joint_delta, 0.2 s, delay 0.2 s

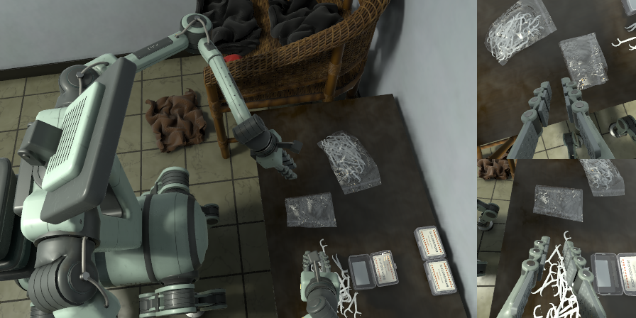R joints 30 36 -25 93 -101 83 -55, 577 -145 553, 11 65 -75, 99 -17 0, 24. L joints 71 42 -83 117 -128 82 69, 550 99 586, 42 -5 -91, -11 -99 0, 20. Torso joints 134. Camera 435 -400 1644, -2 46 -89, 99 -10 -8

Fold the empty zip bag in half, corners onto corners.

done
